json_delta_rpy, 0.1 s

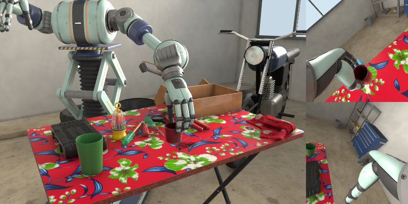R 576 41 1135, 0 0 -100, 100 0 0, 96, tips 15 -12 123, 21 106 124, 4 106 125, -13 107 122. L 628 591 851, 1 0 -100, -82 -57 0, 44, tips 15 -17 125, 21 -78 126, 4 -74 125, -12 -70 122. Camera 1376 737 1146, -92 -26 -28, -27 96 -2

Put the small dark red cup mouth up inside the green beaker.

{"left": {"position": {"x": 9.2, "y": -14.9, "z": 15.2}, "rotation": {"roll": -0.2, "pitch": 0.0, "yaw": -1.5}, "grip": 0.30, "thumb": {"thumb_x": 0.2, "thumb_y": 1.6, "thumb_z": 0.0}, "index": {"index_x": 0.0, "index_y": -1.0, "index_z": 0.0}, "middle": {"middle_x": 0.0, "middle_y": -1.0, "middle_z": 0.1}}}
